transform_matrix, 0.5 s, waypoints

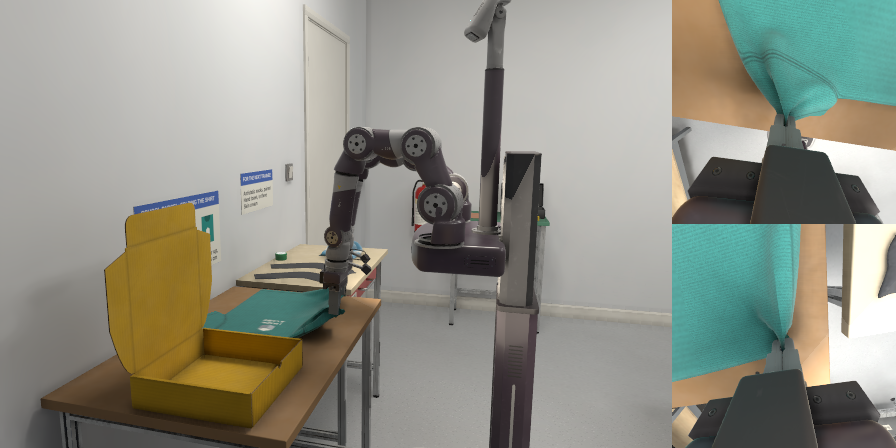R 433 -156 42, 4 0 -100, 0 -100 0, 5. L 365 154 80, 5 0 -100, 1 -100 0, 4. Base. Camera -64 1541 580, 29 -94 -16, -96 -29 0
right matrix: 0.999 0.000 0.042 0.433 0.000 -1.000 0.004 -0.156 0.042 -0.004 -0.999 0.042; gripper: 0.005
left matrix: 0.999 0.006 0.053 0.365 0.006 -1.000 0.003 0.154 0.053 -0.002 -0.999 0.080; gripper: 0.004
base: 0.000 0.000 0.000

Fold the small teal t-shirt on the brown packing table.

right matrix: 0.997 -0.001 0.081 0.410 -0.001 -1.000 0.006 -0.157 0.081 -0.006 -0.997 0.082; gripper: 0.007
left matrix: 0.996 0.007 0.090 0.372 0.007 -1.000 -0.002 0.154 0.090 0.003 -0.996 0.148; gripper: 0.000
